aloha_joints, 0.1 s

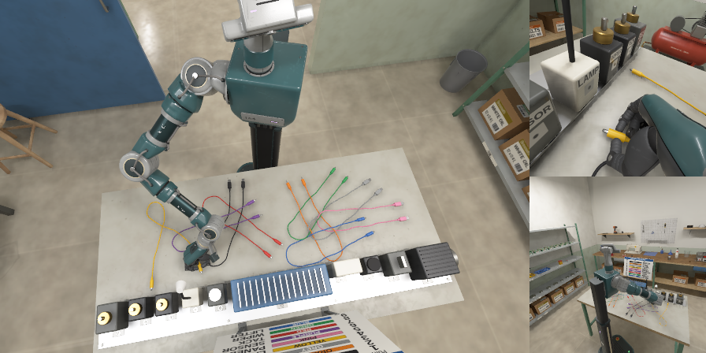R joints 52 36 -98 90 11 -76 152, 550 -150 -3, 36 20 -91, 48 -88 0, 3, tips 17 33 107, 18 57 109, 6 44 74, -10 40 66, -21 39 60. Torso joints 807. Base. Camera 597 105 1142, -38 -6 -92, -18 98 1
[0.913, 0.621, -1.714, 1.571, 0.201, -1.319, 2.651, 0.03, 0.017, 0.033, 0.107, 0.018, 0.057, 0.109, 0.006, 0.044, 0.074, -0.010, 0.040, 0.066, -0.021, 0.039, 0.060, 0.807, 0.000, 0.000, 0.000]

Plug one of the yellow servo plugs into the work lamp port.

[0.913, 0.620, -1.714, 1.570, 0.200, -1.319, 2.651, 0.00, 0.018, 0.039, 0.103, 0.020, 0.050, 0.104, 0.006, 0.044, 0.072, -0.010, 0.040, 0.064, -0.021, 0.039, 0.058, 0.807, 0.000, 0.000, 0.000]
